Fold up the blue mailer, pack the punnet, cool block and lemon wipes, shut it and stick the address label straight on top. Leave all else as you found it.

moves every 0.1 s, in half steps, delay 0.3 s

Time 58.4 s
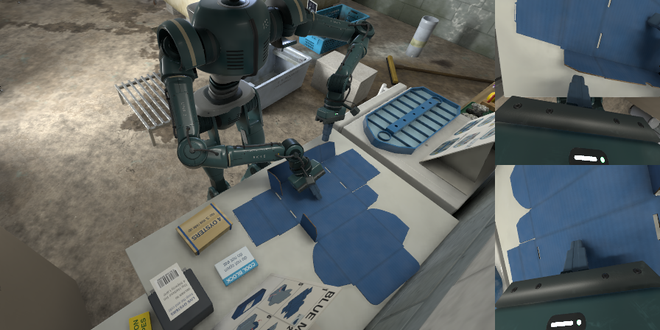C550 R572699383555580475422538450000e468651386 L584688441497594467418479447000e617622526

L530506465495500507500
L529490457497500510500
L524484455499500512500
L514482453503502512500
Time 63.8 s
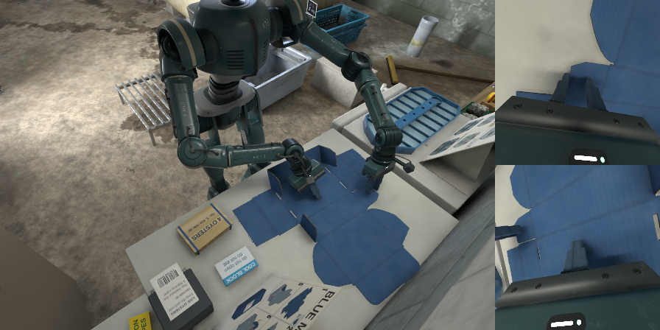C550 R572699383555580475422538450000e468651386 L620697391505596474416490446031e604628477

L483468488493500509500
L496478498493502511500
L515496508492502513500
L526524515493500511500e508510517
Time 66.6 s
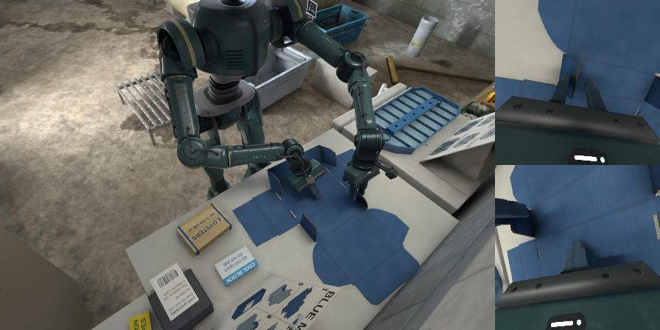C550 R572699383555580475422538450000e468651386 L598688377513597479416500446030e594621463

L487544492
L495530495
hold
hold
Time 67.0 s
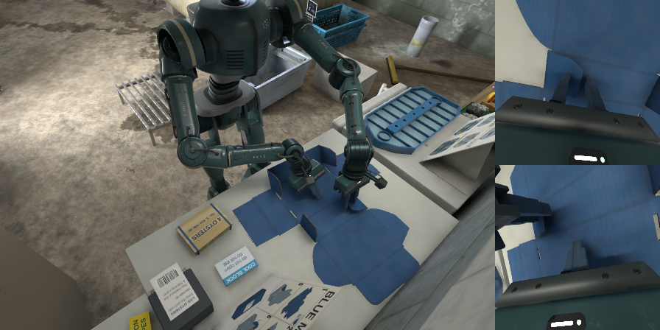C550 R572699383555580475422538450000e468651386 L593696374513597479416500446030e588625459

L506488503
L511468505
L523458511
L528462516
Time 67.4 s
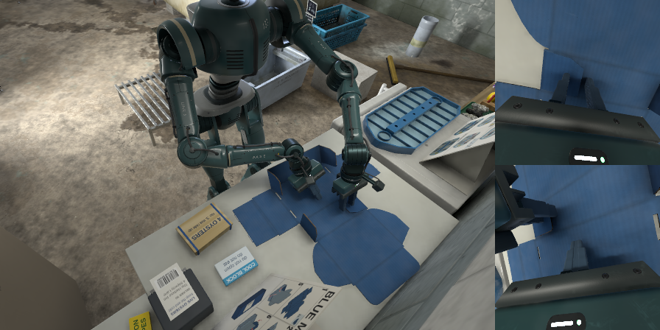C550 R572699383555580475422538450000e468651386 L593697374514597479416501446030e586627458

L534474518e530478520
L536484517
L535498508
L530510502
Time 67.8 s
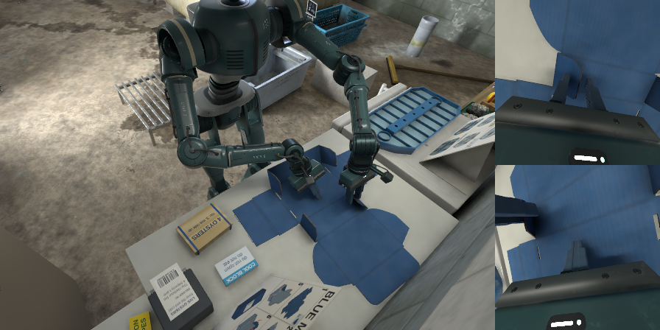C550 R572699383555580475422538450000e468651386 L598689377513597479416500446030e592623462

L529516497
L531518498
L531518498
L526516499
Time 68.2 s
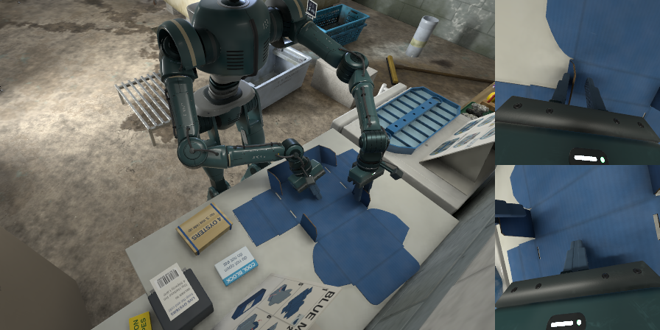C550 R572699383555580475422538450000e468651386 L604689378513597479416500446030e595622464

L516510498500498500500
L506504499
hold
L502500500500500500496
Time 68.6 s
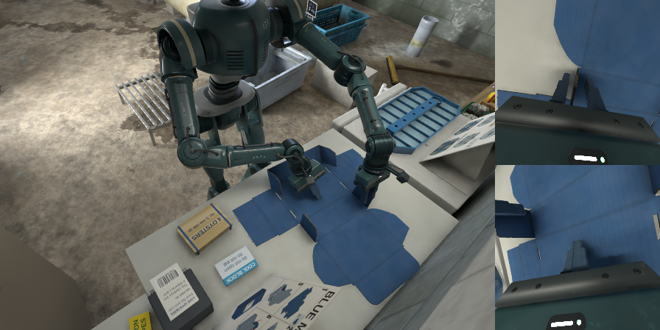C550 R572699383555580475422538450000e468651386 L610692378513597479416500446030e593624463

hold
L502502498500500500496
L500502498500500500496
hold
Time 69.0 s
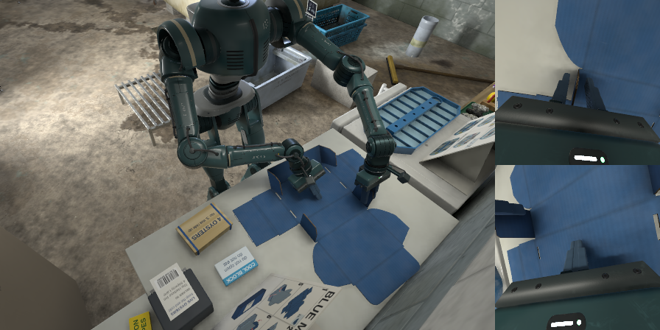C550 R572699383555580475422538450000e468651386 L611692378513597479416500446026e592624462

L500502500502500500496
hold
L500502498500500500496
hold
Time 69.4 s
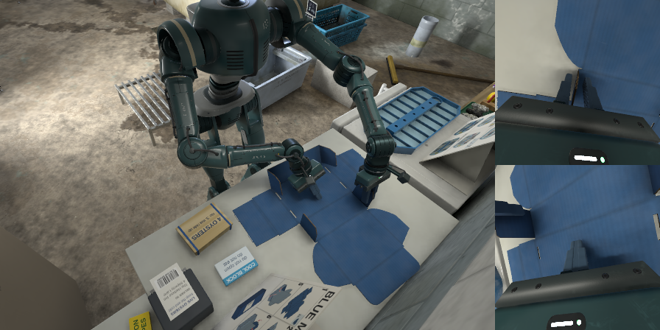C550 R572699383555580475422538450000e468651386 L610693378513597479416500446018e592624462

L502502500500500500496
hold
L502500500500500500497
hold
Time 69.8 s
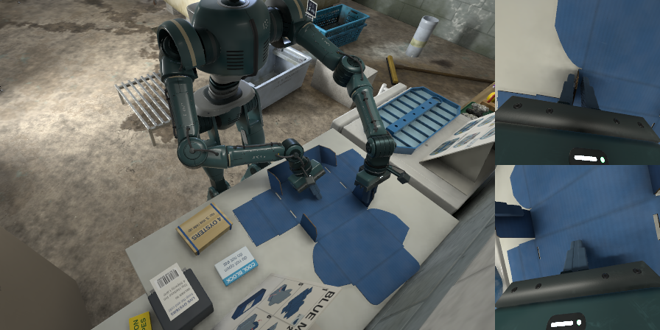C550 R572699383555580475422538450000e468651386 L610693378514597479416500446010e592624462

L500500498500500500497
hold
hold
hold
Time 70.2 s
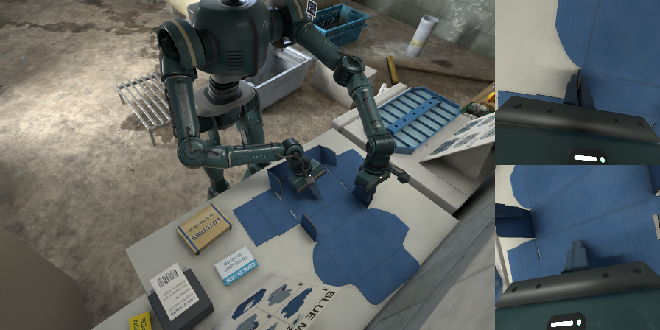C550 R572699383555580475422538450000e468651386 L610693378513597479416500446003e592624462

hold
R498516500 L499494506500500500505
R498518500 L493486511498500500500
R498520500 L485476520498502500500
L479470526498502500505
L474474531498502500500
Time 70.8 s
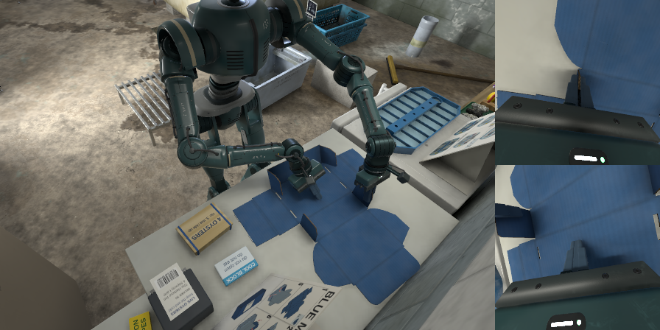C550 R572699383555580475422538450000e468651386 L610692378514597479416500446002e593624463

L472478533
L467484536500504502500
L465490536498504502505e528486538
L465498536498504500500e522490531
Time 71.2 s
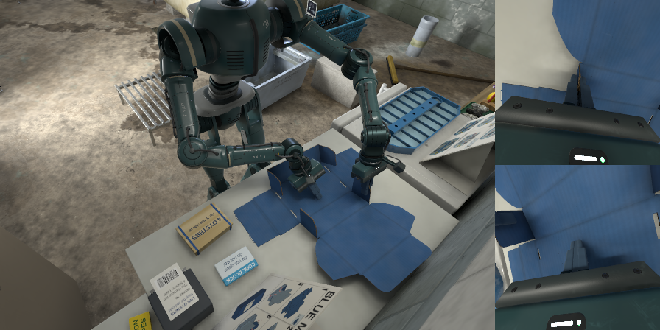C550 R572699383555580475422538450000e468651386 L608688383517595476417500444003e601622471

L465506536500504502500e519494528
L465516536500504502505
L468522534
L470528529503506504500
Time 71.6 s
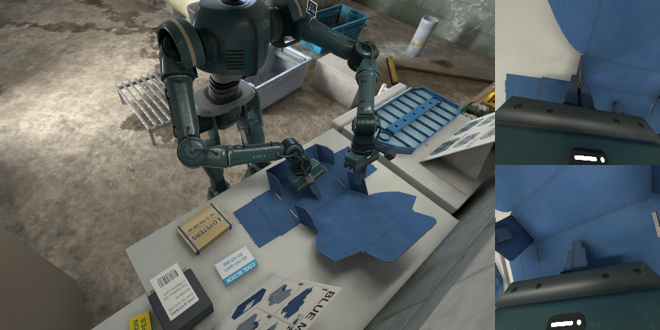C550 R572699384555580476422538450000e468651386 L604685391519594472417501444003e607619479

L475530525503504504500
L477534521504504502500
L479534520504504502500
L484530512
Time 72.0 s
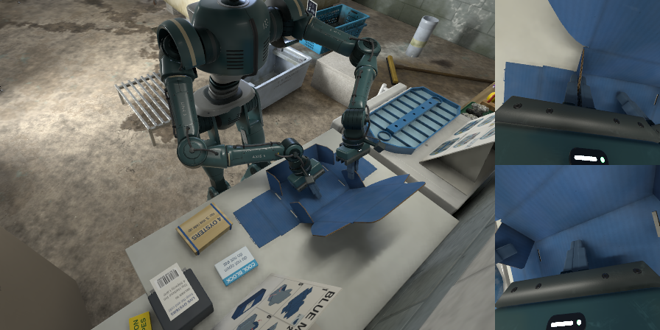C550 R572699384555580476422538450000e468651386 L599686397521593469417500445003e610619484

hold
L492520501
L492518499504504502500
hold
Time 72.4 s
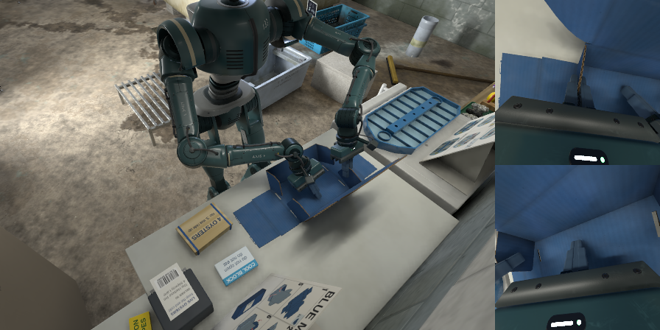C550 R572699384555580475422538450000e468651386 L597689401521592468417500444003e611620486

L494518499
L494518499504504502490
hold
R497514494500500504535
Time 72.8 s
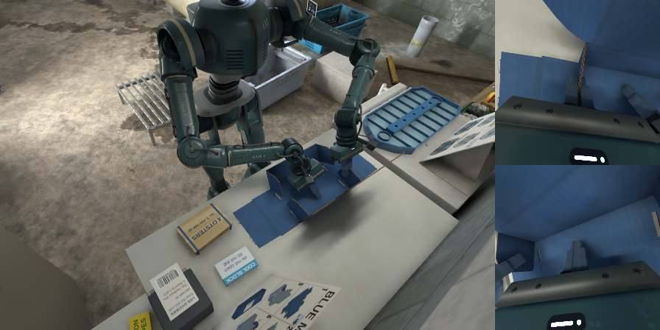C550 R572699384555580475422538450000e468651386 L597689401521593469417500445003e611621486

R482482500497498510500 L492520499500504500500
R463446506496496518500 L492522501497504496500
R454420511496494520500 L495522505493502493500
R452412514493494521500 L495522505493502493500
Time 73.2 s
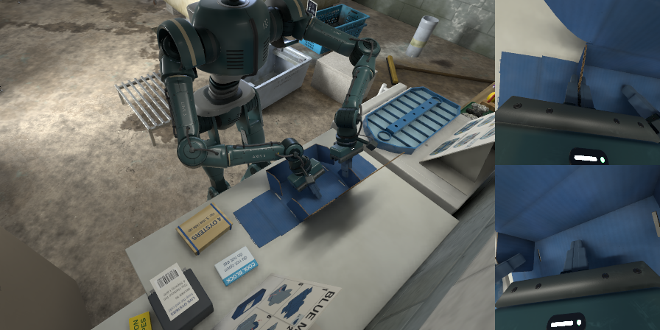C550 R572698384555580475422537449002e468651386 L596689401521592468417500445002e611621487

R439424509493496523500 L495522505495502495500
R425436501493496523500 L495522505497502496500
R412452493491498523500 L496520503499502496500
R407468489491500523500
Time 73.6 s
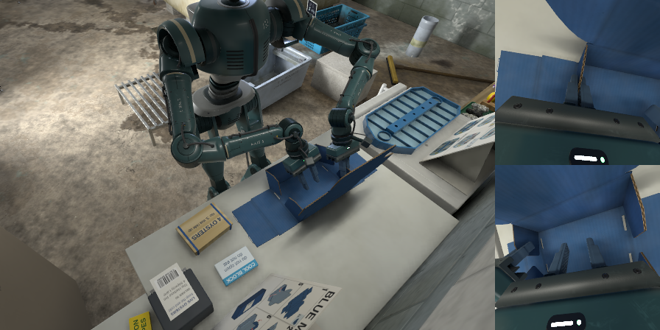C550 R562682386544586473420524445035e467643381 L596690401526588460416500445002e612622489

R417494484491500521500
R436512482492500517500
R463514487495500511500
hold
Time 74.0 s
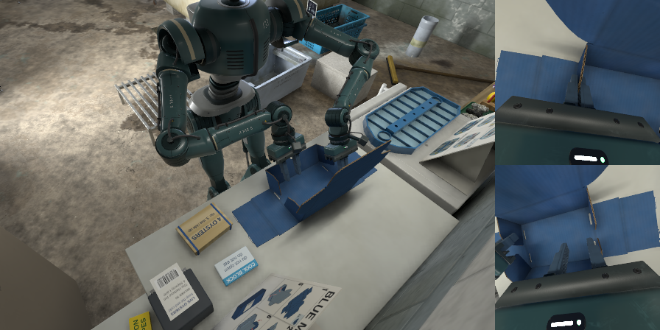C550 R544673385530590468418507443035e459635376 L595691402528586457416500445002e612623490

hold
R500502500
R500506500
R500528500
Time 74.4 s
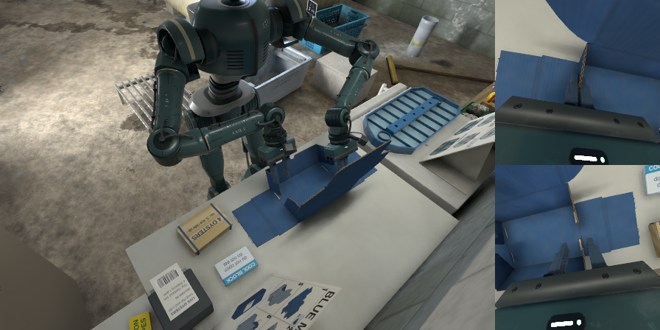C550 R537675383524590465418500443035e454634375 L595691402528586457416500445002e612623490

R500552498500502500500
R502560496
R505554495
R507546495
R507542493
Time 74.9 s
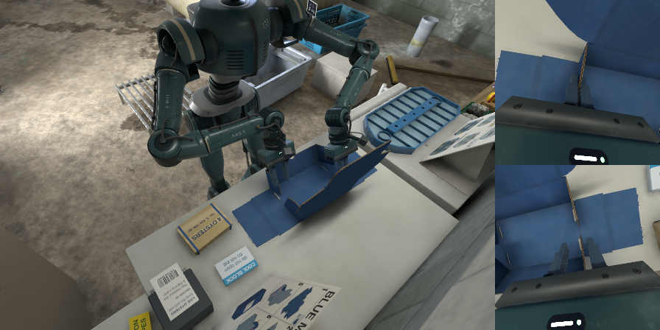C550 R537681383524590465418500443035e454637376 L595691402528586457416500445002e612623490

R507540489
R507538489
R510526487
R510514483500502500500
